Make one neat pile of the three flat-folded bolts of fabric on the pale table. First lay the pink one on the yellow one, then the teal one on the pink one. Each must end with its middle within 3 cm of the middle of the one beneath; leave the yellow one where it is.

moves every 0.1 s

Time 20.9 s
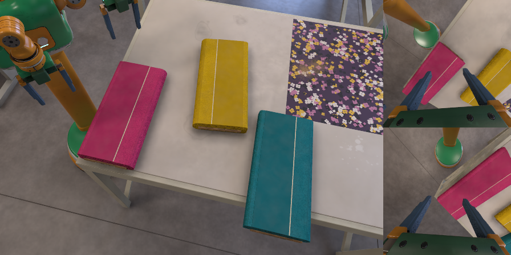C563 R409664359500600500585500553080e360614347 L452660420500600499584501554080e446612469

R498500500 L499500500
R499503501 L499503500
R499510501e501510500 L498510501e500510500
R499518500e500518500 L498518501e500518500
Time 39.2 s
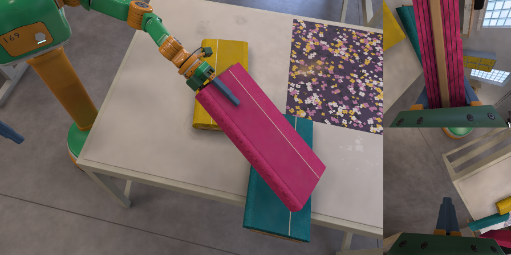C563 R384677328538591485570483569000e310625341 L536662349573540445544410493044e464647425

hold
hold
hold
L509494507498500497500
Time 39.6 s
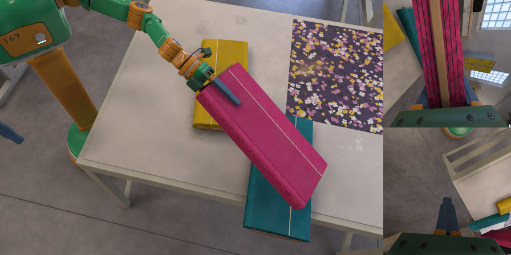C563 R384677328537591485571483569000e310625341 L537662349575539446543410494044e464647425

L515495510499504501500
L524495514498501499500
L525499515498497498500
L514506510
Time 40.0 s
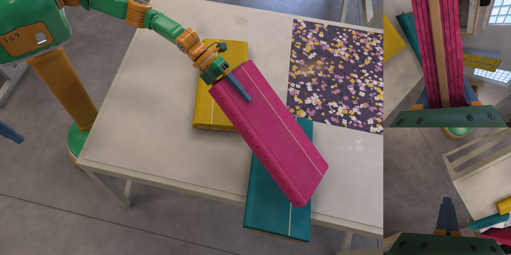C563 R384677328537591485570483569000e310625341 L544664353566545440549414490043e464643422

L504509505
R497500501 L502508503499496496500
L494502500500502501500
L496497501499501500500
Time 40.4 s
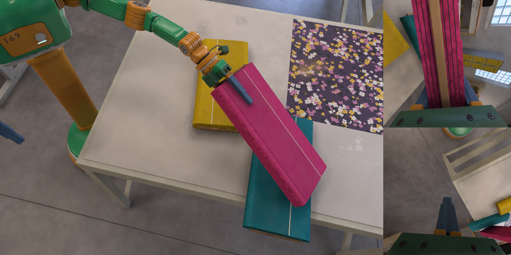C563 R384677328537591485571483569000e310625341 L546668354567546442550414490044e463643420

L498497502500499500500
L496497503501500501500
L494498503501500501500
L491499503501501501500
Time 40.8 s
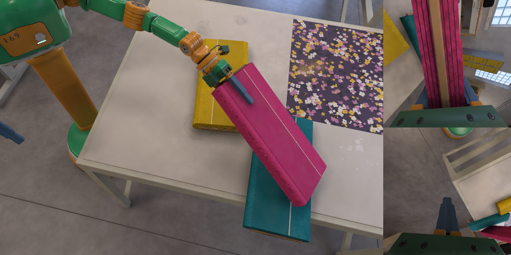C563 R384677328537591485571483569000e310625341 L546668354567546442551414491044e463642418

L488499504
L484499504
R497499501 L482499505
L481498505501502503500
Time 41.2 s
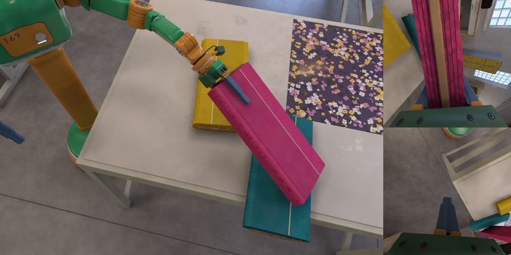C563 R384677328537592485570483569000e310625341 L544668354569545443549413491044e464645424

L481499505
L482500505
L483500504
L486501503
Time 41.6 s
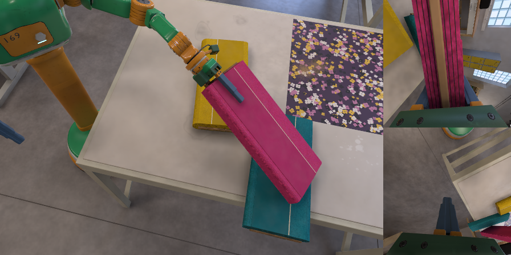C563 R384677328537591485571483569000e310625341 L540668356570543443547412492044e465647429

L489501503502503506500
hold
hold
L493499503502500504500
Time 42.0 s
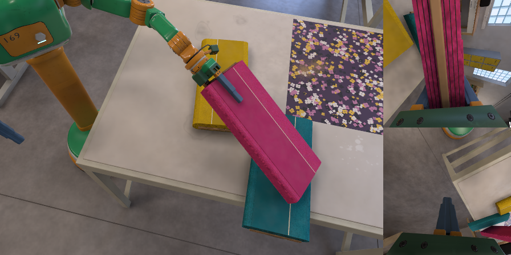C563 R384677328537591485571483569000e310625341 L539668355569543442547412492043e465647430

L494497502501500501500
L500493500500500500500
L507490498499500499500
L512493495498500498500
